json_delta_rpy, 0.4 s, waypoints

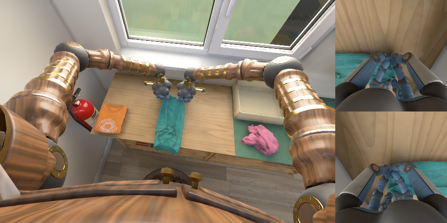R 707 -10 878, 9 7 -99, -70 71 -1, 5, tips 0 -9 179, 14 3 180, 0 16 175, -12 2 180. L 705 133 878, 9 -7 -99, 71 70 1, 8, tips 0 9 179, 10 -2 180, -1 -18 178, -9 -1 181. Base. Camera 103 11 1790, 46 7 -88, 15 -99 0

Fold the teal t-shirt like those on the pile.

{"right": {"position": {"x": 31.9, "y": -1.8, "z": 3.0}, "rotation": {"roll": 0.4, "pitch": -2.6, "yaw": -0.5}, "grip": 0.00, "thumb": {"thumb_x": 0.0, "thumb_y": 26.5, "thumb_z": -18.3}, "index": {"index_x": -38.9, "index_y": -2.6, "index_z": -29.4}, "middle": {"middle_x": -0.1, "middle_y": -28.9, "middle_z": -20.0}, "ring": {"ring_x": 38.8, "ring_y": -2.3, "ring_z": -29.4}}, "left": {"position": {"x": 33.1, "y": -0.5, "z": 3.8}, "rotation": {"roll": 0.0, "pitch": -0.3, "yaw": 0.0}, "grip": 0.00, "thumb": {"thumb_x": 0.0, "thumb_y": -26.9, "thumb_z": -19.5}, "index": {"index_x": -39.9, "index_y": 2.5, "index_z": -30.8}, "middle": {"middle_x": 1.4, "middle_y": 35.2, "middle_z": -24.8}, "ring": {"ring_x": 40.0, "ring_y": 0.7, "ring_z": -32.8}}, "base": {"forward": 0.0, "left": 0.1, "turn_left": 0.0}}
